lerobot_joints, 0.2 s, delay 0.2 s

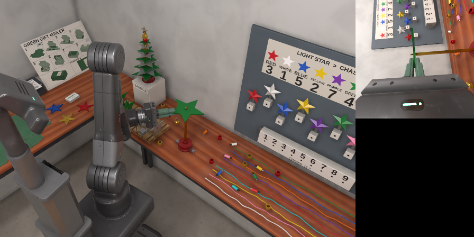R joints -21 31 138 -114 85 80, 450 -38 249, 71 -70 0, 0 0 -100, 5. Torso joints 427. Base. Camera -365 -581 1112, 62 39 -68, 53 -85 0
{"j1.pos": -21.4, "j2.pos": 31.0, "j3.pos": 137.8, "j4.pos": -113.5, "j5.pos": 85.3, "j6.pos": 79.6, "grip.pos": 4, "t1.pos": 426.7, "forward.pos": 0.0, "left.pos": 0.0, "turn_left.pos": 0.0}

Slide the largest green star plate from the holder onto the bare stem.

{"j1.pos": -21.6, "j2.pos": 45.4, "j3.pos": 137.9, "j4.pos": -113.3, "j5.pos": 91.1, "j6.pos": 92.9, "grip.pos": 0, "t1.pos": 426.6, "forward.pos": 0.1, "left.pos": 0.1, "turn_left.pos": 0.0}
